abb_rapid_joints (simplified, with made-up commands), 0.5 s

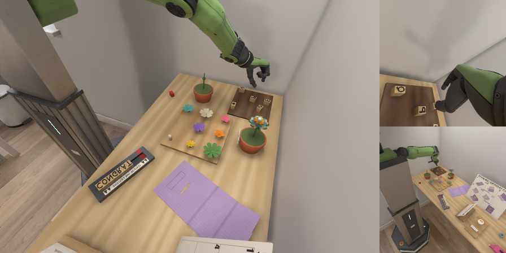R joints -46 82 70 -22 99, 310 -754 108, -1 -37 -93, 76 -61 24, 19, tips 14 23 124, 15 71 125, 7 44 74, -10 40 66. Torso joints 778. Base. Camera -437 -713 565, 63 24 -74, 36 -93 -1
MoveAbsJ [-45.6,81.7,70.0,-21.9,99.3], v10, fine, tool0;
g_MoveTo 19.0;
Set_thumb [14.5,23.3,124.4];
Set_index [14.9,70.8,125.3];
Set_middle [6.6,43.7,73.8];
Set_ring [-9.7,39.9,65.8];
Set_torso [777.8];
Set_base [0.0,0.0,0.0];

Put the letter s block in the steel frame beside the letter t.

MoveAbsJ [-54.7,86.5,57.1,1.3,97.9], v200, fine, tool0;
g_MoveTo 18.3;
Set_thumb [14.6,23.3,124.4];
Set_index [14.8,70.3,125.3];
Set_middle [5.7,43.2,73.7];
Set_ring [-9.8,39.9,65.9];
